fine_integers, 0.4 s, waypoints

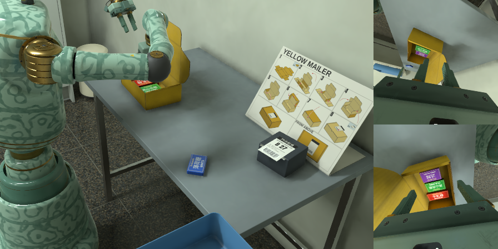R 508 -40 158, 3 19 -98, -100 0 -3, 103. L 543 296 199, 15 -61 -78, 96 27 -3, 35. Base. Camera -44 -1343 864, 39 73 -56, 89 -46 3
50803,-3971,15825,-21164,20997,1639,10251,54275,29559,19875,15327,20534,-5689,3479,0,0,0

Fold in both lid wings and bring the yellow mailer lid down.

54110,-13411,18648,-19073,19430,4660,10251,57450,28837,20990,16061,18881,-6786,3479,3,5,2
